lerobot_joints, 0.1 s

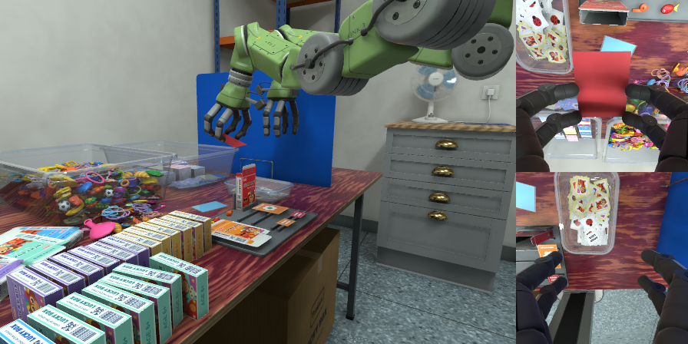R joints 3 -5 97 10 134 127 -138, 541 -220 201, 0 0 -100, 1 -100 0, 93, tips 18 -55 147, 18 55 147, -18 55 147, -18 -55 147. L joints -28 22 37 54 31 -118 -24, 624 -48 187, 33 0 -95, -1 100 0, 48, tips 18 32 132, 18 -32 131, -18 -31 131, -18 32 131. Torso joints 665. Base. Camera 98 622 269, 52 -83 -20, -85 -53 1
{"right_j1.pos": 2.6, "right_j2.pos": -4.7, "right_j3.pos": 96.9, "right_j4.pos": 9.7, "right_j5.pos": 134.4, "right_j6.pos": 127.5, "right_j7.pos": -138.4, "right_grip.pos": 74, "right_thumb_x.pos": 18.4, "right_thumb_y.pos": -54.8, "right_thumb_z.pos": 147.0, "right_index_x.pos": 18.4, "right_index_y.pos": 54.6, "right_index_z.pos": 146.6, "right_middle_x.pos": -18.4, "right_middle_y.pos": 54.6, "right_middle_z.pos": 146.6, "right_ring_x.pos": -18.4, "right_ring_y.pos": -54.8, "right_ring_z.pos": 146.7, "left_j1.pos": -28.1, "left_j2.pos": 22.1, "left_j3.pos": 36.9, "left_j4.pos": 54.1, "left_j5.pos": 30.8, "left_j6.pos": -118.0, "left_j7.pos": -23.8, "left_grip.pos": 38, "left_thumb_x.pos": 18.4, "left_thumb_y.pos": 31.9, "left_thumb_z.pos": 132.2, "left_index_x.pos": 18.4, "left_index_y.pos": -32.3, "left_index_z.pos": 131.1, "left_middle_x.pos": -18.4, "left_middle_y.pos": -31.3, "left_middle_z.pos": 131.0, "left_ring_x.pos": -18.4, "left_ring_y.pos": 32.4, "left_ring_z.pos": 131.5, "t1.pos": 665.3, "forward.pos": 0.0, "left.pos": 0.0, "turn_left.pos": 0.0}

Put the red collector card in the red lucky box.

{"right_j1.pos": 2.5, "right_j2.pos": -4.5, "right_j3.pos": 96.8, "right_j4.pos": 9.7, "right_j5.pos": 134.4, "right_j6.pos": 127.4, "right_j7.pos": -138.3, "right_grip.pos": 74, "right_thumb_x.pos": 18.4, "right_thumb_y.pos": -54.9, "right_thumb_z.pos": 147.0, "right_index_x.pos": 18.4, "right_index_y.pos": 55.3, "right_index_z.pos": 146.6, "right_middle_x.pos": -18.4, "right_middle_y.pos": 55.4, "right_middle_z.pos": 146.6, "right_ring_x.pos": -18.4, "right_ring_y.pos": -54.6, "right_ring_z.pos": 146.6, "left_j1.pos": -33.1, "left_j2.pos": 6.3, "left_j3.pos": 39.1, "left_j4.pos": 72.7, "left_j5.pos": 14.7, "left_j6.pos": -105.5, "left_j7.pos": -27.8, "left_grip.pos": 26, "left_thumb_x.pos": 18.4, "left_thumb_y.pos": 29.0, "left_thumb_z.pos": 131.7, "left_index_x.pos": 18.4, "left_index_y.pos": -25.5, "left_index_z.pos": 128.5, "left_middle_x.pos": -18.4, "left_middle_y.pos": -25.5, "left_middle_z.pos": 129.5, "left_ring_x.pos": -18.4, "left_ring_y.pos": 25.3, "left_ring_z.pos": 128.5, "t1.pos": 665.3, "forward.pos": -0.2, "left.pos": 0.0, "turn_left.pos": 0.0}
